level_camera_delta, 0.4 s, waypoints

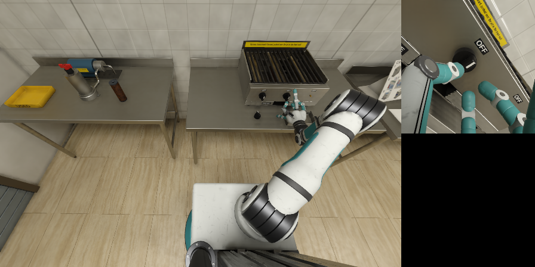R 553 678 657, 3 0 100, 100 0 -3, 27, tips 0 -22 146, 112 -37 130, 12 17 146, -12 18 146, -109 -35 133. Base. Camera 803, 0 84 54, 100 0 0

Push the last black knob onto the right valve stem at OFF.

R494491499485509484520t500489500i500500500m506510500r493509500l498499498 B500500500
